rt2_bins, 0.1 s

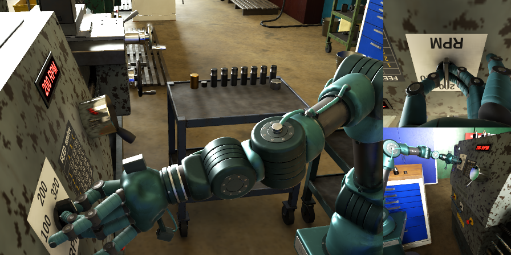R 740 251 1277, 97 0 -26, -1 100 -2, 5, tips 0 -14 144, 35 79 145, 12 10 147, -12 10 147, -35 79 145. Camera 640 715 1685, -15 -86 -49, -99 17 1

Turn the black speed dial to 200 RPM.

0 126 128 128 128 128 128 242 128 128 128 128 128 128 128 128 128 128 128 128 128 128 128
